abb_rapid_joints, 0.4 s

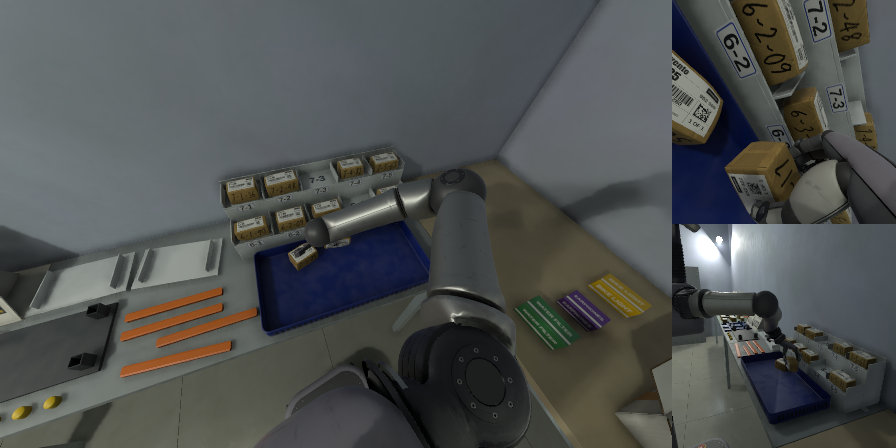R joints 99 51 54 113 -138 -80 89, 480 -236 94, -12 -35 -93, 94 -33 0, 41, tips 13 12 104, 18 65 106, 3 65 105, -11 65 102. Torso joints 824. Base. Head -29 52. Camera 116 -38 690, 54 -30 -79, -49 -87 0
MoveAbsJ [98.6,51.4,53.7,113.5,-137.8,-79.6,89.0], vmax, fine, tool0;
g_MoveTo 40.5;
Set_thumb [13.3,11.9,104.5];
Set_index [18.1,65.1,105.6];
Set_middle [3.5,64.9,105.2];
Set_ring [-10.5,64.6,101.9];
Set_torso [824.2];
Set_base [0.0,0.0,0.0];
Set_head [-29.0,52.0];

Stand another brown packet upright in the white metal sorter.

MoveAbsJ [100.8,60.2,53.3,118.9,-139.3,-73.7,87.8], vmax, fine, tool0;
g_MoveTo 25.5;
Set_thumb [13.2,27.9,102.3];
Set_index [17.8,57.0,104.4];
Set_middle [3.6,60.1,104.3];
Set_ring [-10.5,62.5,101.4];
